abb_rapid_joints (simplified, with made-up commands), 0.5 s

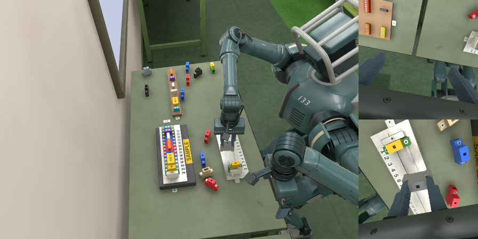R joints 119 1 -107 90 -60 76 -2, 389 71 109, 0 0 -100, 99 -13 0, 29. L joints 165 70 -132 101 -62 115 -152, 338 401 279, 0 -1 -100, -1 -100 1, 110. Torso joints 261. Base. Camera 582 780 1028, -1 -68 -73, -99 9 -7
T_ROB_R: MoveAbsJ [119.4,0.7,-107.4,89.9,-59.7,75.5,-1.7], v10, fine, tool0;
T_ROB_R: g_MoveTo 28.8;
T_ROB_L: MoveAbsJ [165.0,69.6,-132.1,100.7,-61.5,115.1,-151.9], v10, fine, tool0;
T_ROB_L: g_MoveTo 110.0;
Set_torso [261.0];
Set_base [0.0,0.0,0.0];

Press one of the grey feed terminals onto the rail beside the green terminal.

T_ROB_R: MoveAbsJ [115.4,-6.8,-107.4,86.9,-62.6,73.1,-4.6], v150, fine, tool0;
T_ROB_R: g_MoveTo 18.8;
T_ROB_L: MoveAbsJ [165.1,69.6,-132.1,100.8,-61.5,115.2,-151.8], v10, fine, tool0;
Set_base [-0.1,-0.1,0.0];
